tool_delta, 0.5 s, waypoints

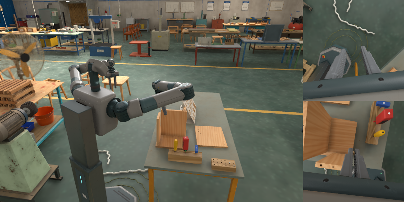R 106 860 1535, 26 96 -4, -16 0 -99, 6. L -401 804 1976, 0 100 0, 81 0 59, 42. Base. Camera 1220, -1 44 90, 100 1 0

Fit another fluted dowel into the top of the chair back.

R429476504500499500494 L501500500 B500500500
